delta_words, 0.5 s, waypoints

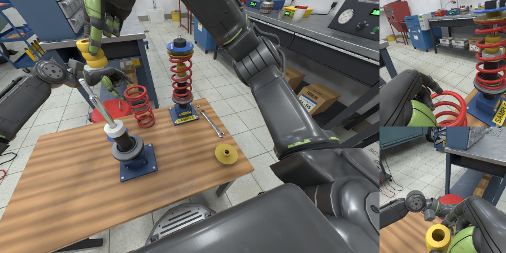R -217 105 321, -47 82 -32, -56 0 83, 23, tips 15 20 124, 15 71 126, 6 45 62, -10 43 56, -22 42 51. L -268 324 475, 54 83 12, -17 25 -95, 50, tips 15 -2 125, 15 -91 126, 6 -44 74, -10 -40 66, -22 -39 60. Base. Camera 1205, 0 77 64, 100 0 0

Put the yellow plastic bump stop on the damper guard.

R left 24 up 6 near 50 tipaway 0 close 16t501518496i502482496m500500501r500499500l500500500 L right 0 open 1t500500500i500500500m500500499r500500500l500499499 B500500500
